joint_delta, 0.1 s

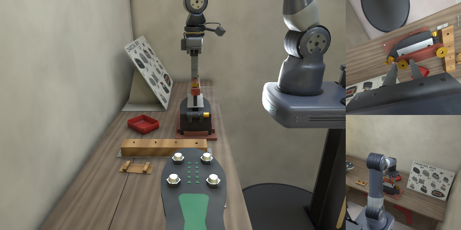R joints -8 24 99 0 57 -168, 441 58 191, 1 1 -100, 6 100 1, 35. Torso joints 521. Base. Camera 452 925 412, 7 -91 -40, -100 -7 -4

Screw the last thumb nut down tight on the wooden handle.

R499499501500500521465
